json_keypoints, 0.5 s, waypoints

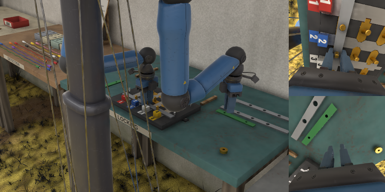R 401 -239 91, 0 0 -100, -56 -83 0, 21. L 261 100 37, 0 0 -100, 100 0 0, 24. Base. Camera -710 -920 769, 61 65 -44, 73 -68 0
{"right": {"points": [401.2, -238.5, 210.7, 412.2, -221.6, 90.6, 389.0, -255.7, 90.7]}, "left": {"points": [261.5, 99.7, 157.2, 283.2, 100.2, 37.2, 239.2, 100.3, 37.3]}, "base": [0.0, 0.0, 0.000]}

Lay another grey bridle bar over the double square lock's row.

{"right": {"points": [401.3, -238.7, 210.7, 412.3, -221.8, 90.6, 389.1, -255.9, 90.7]}, "left": {"points": [261.2, 99.9, 157.2, 290.5, 100.3, 37.1, 231.6, 100.4, 37.2]}, "base": [0.1, -0.2, 0.000]}
